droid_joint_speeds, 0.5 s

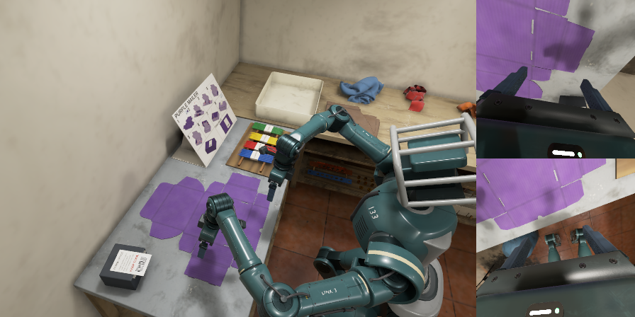R joints 111 10 -89 85 -73 95 -105, 440 23 977, 7 1 -100, 2 -100 -1, 102. L joints 98 46 -88 82 -95 92 -135, 568 294 909, 20 6 -98, -17 98 3, 105. Torso joints 255. Base. Camera 247 740 1803, 32 -65 -69, -89 -46 3

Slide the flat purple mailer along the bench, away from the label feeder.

[-0.14, 0.24, -0.17, -0.10, -0.66, -0.48, -0.48, 0.65, -0.19, -0.19, -0.03, -0.55, -0.14, -0.36, -0.35, 0.61, 0.000, 0.000, 0.000, 0.000]
